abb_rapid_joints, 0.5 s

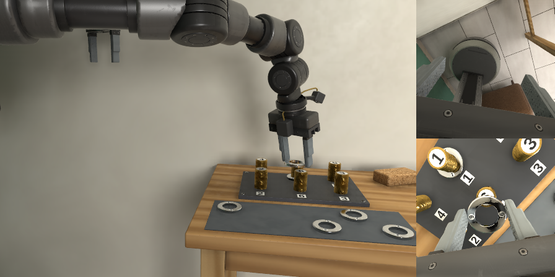R joints 93 44 -108 49 -64 9 102, 670 -531 93, 26 -1 -97, -5 -100 0, 54. L joints 147 -9 -132 99 -29 49 -157, 457 -15 330, 0 0 -100, 0 -100 0, 110. Torso joints 717. Camera -87 -970 319, 70 69 -21, 70 -71 1
T_ROB_R: MoveAbsJ [92.7,43.8,-107.8,49.3,-64.0,9.1,101.8], vmax, fine, tool0;
T_ROB_R: g_MoveTo 54.0;
T_ROB_L: MoveAbsJ [147.0,-8.6,-131.7,98.6,-29.4,48.8,-156.9], vmax, fine, tool0;
T_ROB_L: g_MoveTo 110.0;
Set_torso [716.6];

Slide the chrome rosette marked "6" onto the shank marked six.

T_ROB_R: MoveAbsJ [89.9,37.2,-110.9,35.0,-61.9,15.8,96.8], vmax, fine, tool0;
T_ROB_R: g_MoveTo 42.6;
T_ROB_L: MoveAbsJ [147.1,-8.6,-131.6,98.7,-29.4,48.8,-156.8], vmax, fine, tool0;
